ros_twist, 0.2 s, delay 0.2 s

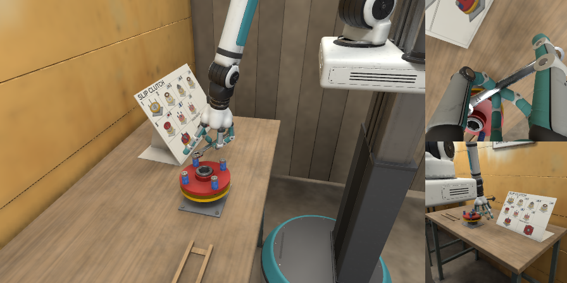R 472 237 115, 18 -4 -98, -92 36 -18, 15, tips 0 -16 133, 95 -31 142, 10 13 133, -8 12 133, -98 -32 141. Base. Camera 216 975 591, 28 -81 -51, -95 -30 -4

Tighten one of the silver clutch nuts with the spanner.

twist: {linear: {x: 0.000, y: 0.017, z: -0.002}, angular: {x: 0.00, y: 0.00, z: 0.00}}
gripper: {position: 0.000}
thumb: {thumb_x: 0.000, thumb_y: 0.000, thumb_z: 0.000}
index: {index_x: 0.000, index_y: 0.000, index_z: 0.000}
middle: {middle_x: 0.000, middle_y: 0.000, middle_z: 0.000}
ring: {ring_x: 0.000, ring_y: 0.000, ring_z: 0.000}
little: {little_x: 0.000, little_y: 0.000, little_z: 0.000}
cmd_vel: {linear: {x: 0.000, y: 0.000}, angular: {z: 0.00}}
